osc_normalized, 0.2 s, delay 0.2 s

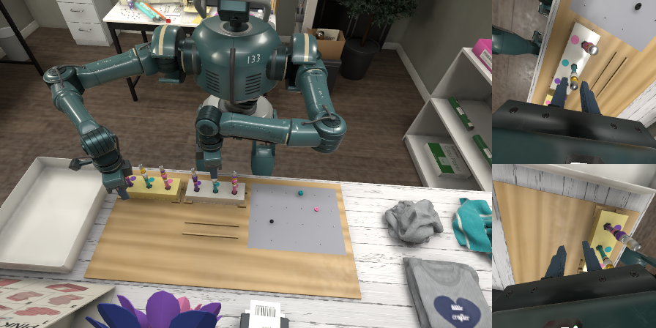R 442 -299 941, 0 0 -100, -91 -41 0, 32. L 359 -39 961, 0 0 -100, 98 21 0, 25. Base. Camera 886 74 1647, -64 -2 -77, -6 100 3

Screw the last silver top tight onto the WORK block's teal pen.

[0.000, 0.000, 0.000, 0.000, 0.000, 0.000, 0.42, 0.005, 0.000, 0.007, 0.003, -0.007, 0.711, 0.55, 0.000, 0.000, 0.000]
